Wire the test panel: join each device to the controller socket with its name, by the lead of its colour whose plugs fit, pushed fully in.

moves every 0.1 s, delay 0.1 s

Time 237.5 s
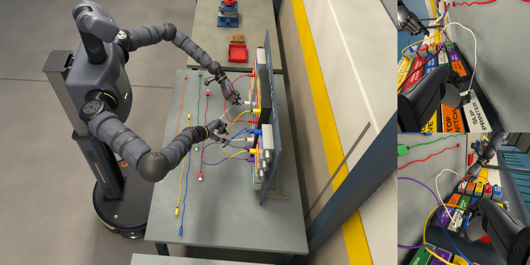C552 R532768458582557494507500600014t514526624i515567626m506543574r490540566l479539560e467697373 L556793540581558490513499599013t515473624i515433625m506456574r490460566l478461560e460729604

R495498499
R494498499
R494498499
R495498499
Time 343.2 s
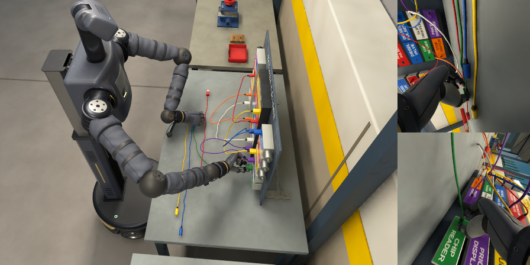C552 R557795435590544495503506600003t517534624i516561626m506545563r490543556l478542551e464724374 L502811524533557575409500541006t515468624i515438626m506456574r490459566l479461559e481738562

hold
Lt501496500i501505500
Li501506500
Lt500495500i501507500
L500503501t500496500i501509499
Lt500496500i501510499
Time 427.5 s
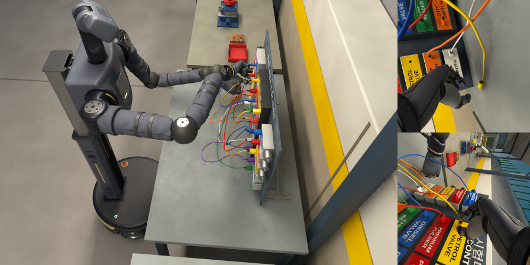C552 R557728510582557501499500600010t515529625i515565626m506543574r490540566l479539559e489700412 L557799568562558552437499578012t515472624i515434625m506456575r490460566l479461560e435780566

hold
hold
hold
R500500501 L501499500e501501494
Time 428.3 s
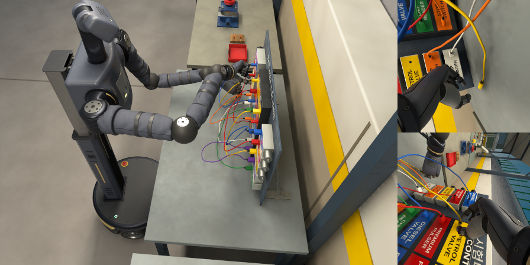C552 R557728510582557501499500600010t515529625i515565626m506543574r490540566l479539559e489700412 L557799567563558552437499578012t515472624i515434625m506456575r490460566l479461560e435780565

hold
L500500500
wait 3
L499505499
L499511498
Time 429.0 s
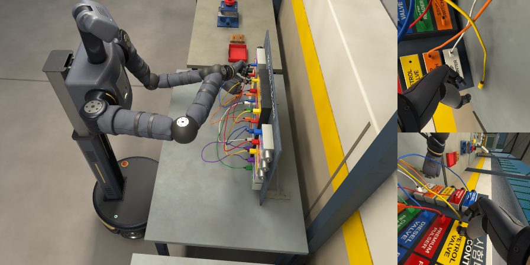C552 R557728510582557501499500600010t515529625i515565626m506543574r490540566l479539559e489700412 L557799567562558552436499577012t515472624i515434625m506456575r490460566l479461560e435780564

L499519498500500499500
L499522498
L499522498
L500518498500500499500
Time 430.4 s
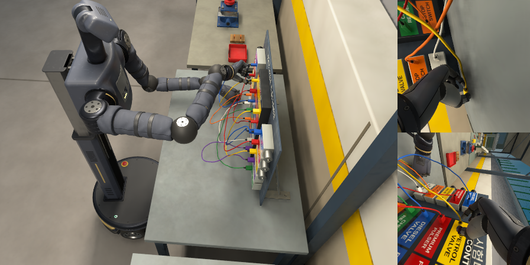C552 R557728510582557501499500600010t515529625i515565626m506543574r490540566l479539559e489700412 L557812566563557552436500577008t514469624i515435626m506457575r490460566l479461560e433782561

Lt501496500i501506500
Lt500496500i501507500
Lt500496500i501508499
Lt500498500i501509499
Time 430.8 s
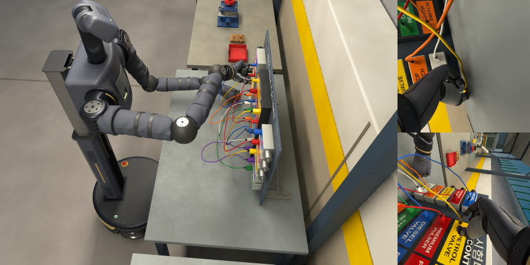C552 R557728510582557501499500600010t515529625i515565626m506543574r490540566l479539559e489700412 L557811566564557552436500577003t515465624i515438627m506457575r490460566l479461560e433782561

Lt501495498i502509497m500500499l500500499
Lt501489496i502514495m500500497r500500497l500500498
L499502501t502483494i503518493l501500497
L499498501500501501500m500500497r500500497
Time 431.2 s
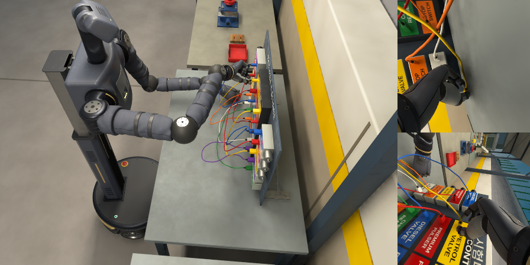C552 R557728510582557501499500600010t515529625i515565626m506543574r490540566l479539559e489700412 L557811566564557552436500577001t515465624i516441626m506456573r490460564l479461558e433782561

L499493500m500500497r500500497l501499497
L499484499500503501500t501487496i502515495m500500497r500500497e501497512
L499476498500505501500t501491497i502510497m500500497r500500497l500500498
L499467498500508501500t501492497i502509497m500500497r500500497l500500498
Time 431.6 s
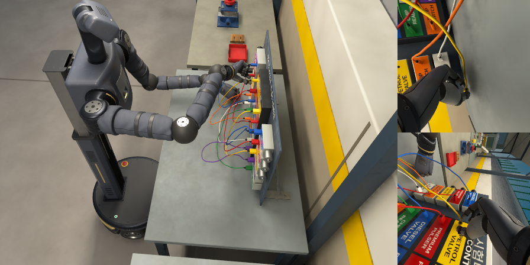C552 R558728510582557501499500600010t515529625i515565626m506543574r490540566l479539559e489700412 L556807566564558550439499579001t515465624i516441626m506456569r490460561l479460555e433781564

L499462498500511501500t501492498i502508498m500500497l500500498
L500460496500515500500i501509497m500500497r500499498l500499498
L500461494499517500500t501489497i501511496m500500497
L501463491499519501500t501488496i501512496l500499499e513477534
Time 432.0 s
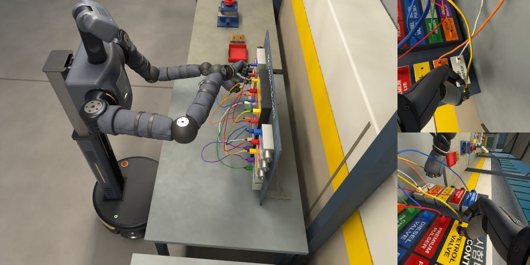C552 R558728510582557501499500600010t515529625i515565626m506543574r490540566l479539559e489700412 L556791564572558538454499589002t515465624i516441626m506456566r490460558l479460552e435777575

L503464489500519501500t501486495i502513495m500499498r500499499l500499499e516476529
L503467485500519500500t502484495i503515495
L503469480499518500500t502483494i503517494r499499499l500499499
L504471476499516500500r499499499
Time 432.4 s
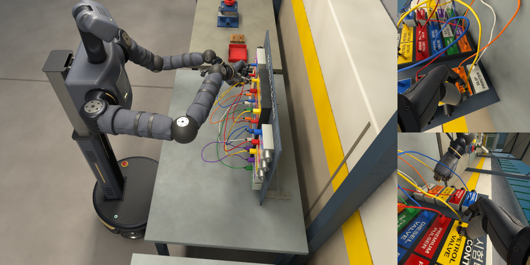C552 R558728510582557500499500600010t515529625i515565626m506543574r490540566l479539559e489700412 L557777557579559517480499598001t515464624i516441626m506455563r490459557l478459551e441768586

L503474474500515500500t501487496i502515495m500500499
L502479474500513500500t501492498i501510497r500498499
L502483475499510500500t501493498i501508497r500499500
L502487479499507500500m500500501l500500501
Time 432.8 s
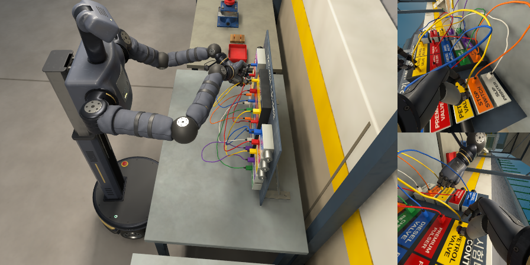C552 R558728510582557500499500600010t515529625i515565626m506543574r490540566l479539559e489700412 L559767546581558500500499600002t515465624i516441626m506455563r490457556l478458551e449762587

L501490483500504500500r500500501
L500494489500503500500i501508498l501501501
L500496493
L500498497
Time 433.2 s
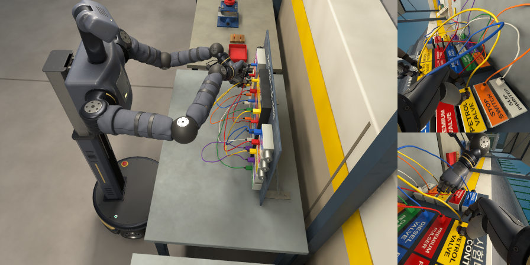C552 R558728510582557500499500600010t515529625i515565626m506543574r490540566l479539559e489700412 L559763539581558495506499600002t516465624i516441626m506455564r490457557l478459552e454761584

L500499498
hold
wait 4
L499500501
hold
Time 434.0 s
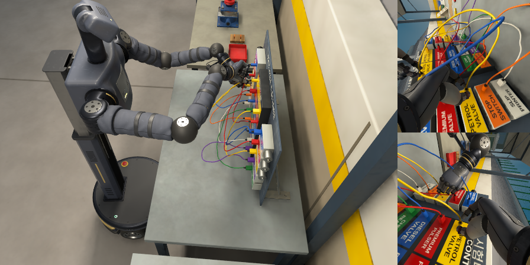C552 R558728510582557501499500600010t515529625i515565626m506543574r490540566l479539559e489700412 L559762539581558495507500600002t516465624i516441626m506455564r490457557l479459552e454761584

hold
L500500500
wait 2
L501501499t500491497i501509497
L501501499500499499500
L502500500t501491497
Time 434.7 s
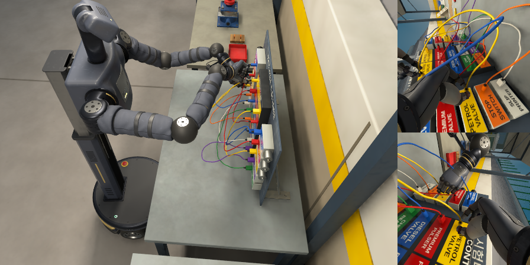C552 R558728510582557500499500600010t515529625i515565626m506543574r490540566l479539559e489700412 L559763539581558495507500600002t515465624i516441626m506455564r490457557l479459552e454761584

Lr500500499l500499499
L502499499
L501500498t501492498i502510497
L501501499
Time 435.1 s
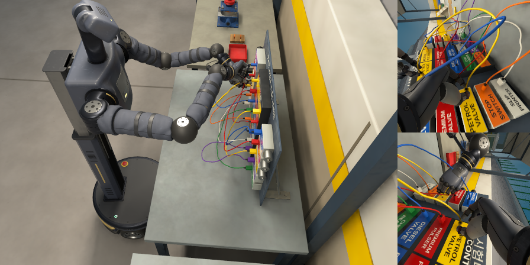C552 R558728510582557500499500600010t515529625i515565626m506543574r490540566l479539559e489700412 L560763539581558496506500600002t515465624i516441626m506455564r490457556l478458551e454761584

L501502500
L501501502
L501500502
L501498501
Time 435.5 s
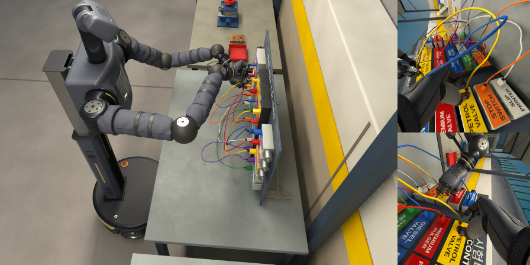C552 R557728510582557501499500600010t515529625i515565626m506543574r490540566l479539559e489700412 L561763539582558496506500600002t516465624i516441626m506455564r490457556l478458551e454761583

L501498499t500490497i501511496
L502499499t501489497i502513496m500500499
L503500500t500491498i501510497
L502500500
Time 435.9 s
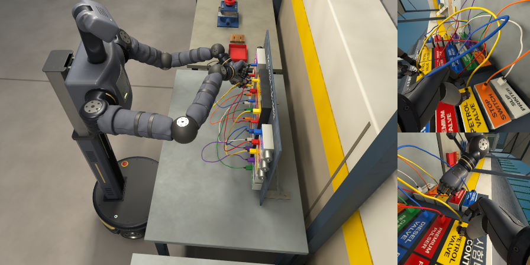C552 R557728510582557500499500600010t515529625i515565626m506543574r490540566l479539559e489700412 L561763539582558496506499600002t515465624i516442626m506455563r490457556l478458551e455761583

Lt500490497i501511496
Lt501487496i502513496
Lt501486495i502515495
Lt501484494i503516494
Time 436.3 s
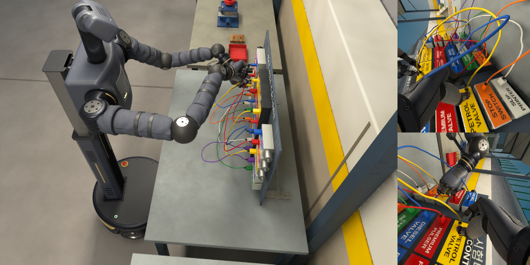C552 R557728510582557501499500600010t515529625i515565626m506543574r490540566l479539559e489700412 L561763539582558496506499600002t515466625i516442626m506455563r490457556l478458551e455761583

Lt502480493i504521492
L502500500t502476491i504524490
L503499500i502524489
L503499500i500524489
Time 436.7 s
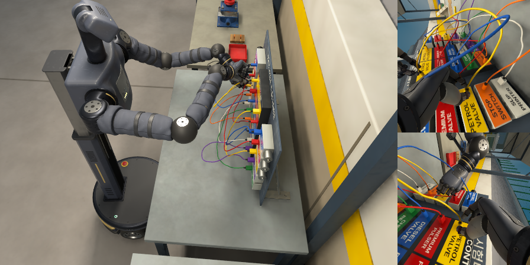C552 R557728510582557501499500600010t515529625i515565626m506543574r490540566l479539559e489700412 L561763539582557496506499600001t515465624i520443626m506455563r490457556l478458551e455760583

L504499500
hold
L505499500
hold
